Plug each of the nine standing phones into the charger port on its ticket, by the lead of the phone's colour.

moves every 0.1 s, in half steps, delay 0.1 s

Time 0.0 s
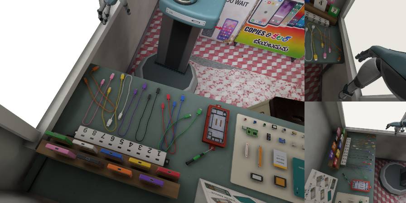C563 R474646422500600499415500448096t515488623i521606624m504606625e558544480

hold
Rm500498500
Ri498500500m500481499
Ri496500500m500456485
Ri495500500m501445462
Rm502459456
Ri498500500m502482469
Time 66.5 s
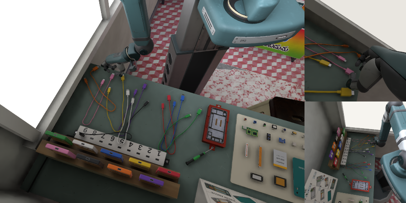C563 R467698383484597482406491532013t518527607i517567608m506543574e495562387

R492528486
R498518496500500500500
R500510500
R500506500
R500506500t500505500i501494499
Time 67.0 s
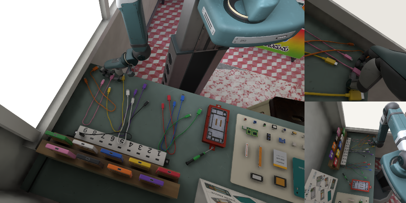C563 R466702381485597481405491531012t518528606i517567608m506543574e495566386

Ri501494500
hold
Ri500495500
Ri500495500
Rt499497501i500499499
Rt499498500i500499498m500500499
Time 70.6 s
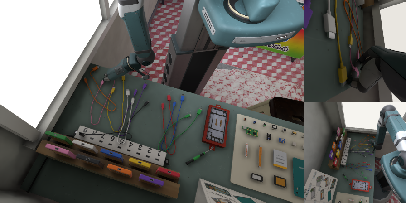C563 R465701385464583542417492444004t517533605i518560608m506544568e495570382

hold
Rt501501501i501496499
Rt501504500i501494498
Rt501506498i502491496m500500498
Rm500500497
Rt501507497i502490495
Rm500500497
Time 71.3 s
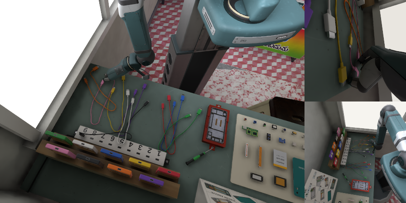C563 R465701385463583542417492444004t518533605i519560608m506544566e495570382

R503502499
R504478498
R511452493502498501500
R537444478499494502500t500504498i500493497m500501499
R566454460500490500500
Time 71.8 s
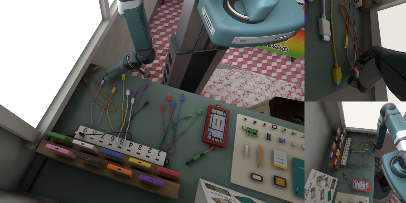C563 R469694382462583541419492442004t518533606i519560608m506544563e495563380

R582472449498486499500t501504498
R588488443498484499500t501505497i502492496
R585496434498480499500t501506497i502491495
R578498428498476499500t500507496i502490495
R570500418498472499500
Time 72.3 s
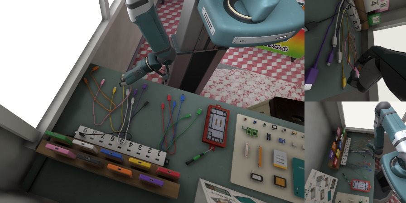C563 R489689368457584534428492431004t519533606i519559608m506545563e497564364

R561500413498468499500
R552498405499466497500
R539496402498466499500
R527496419500472500500
R520496440500480500500
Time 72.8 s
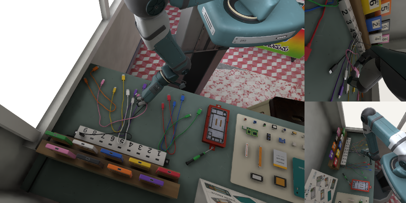C563 R502689344450584520451492413004t519533606i519559609m506545563e505565341

R510498467498490499500t500506497i501492496
R505500487498496499500t500503498i501494497
Ri501495498
hold
Rm500500501
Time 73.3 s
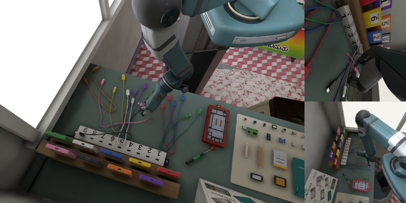C563 R504688338449584516457492410004t519533606i519559609m506545563e507564337

R498500499i501494497
R490498501494508499500t500507497i501491495
R482496503486516496500t500508496i501490494
R476494505480522495500t500509495i501489494
R474492505475526495500i502489494m500500499
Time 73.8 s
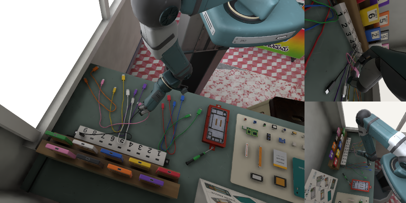C563 R502688338452586515450487414004t519533606i518559609m506545563e506564339

R471492506473528495500
R470492508474528496500
R470492508474526496500
R468492507473526495500
R468494507473526495500
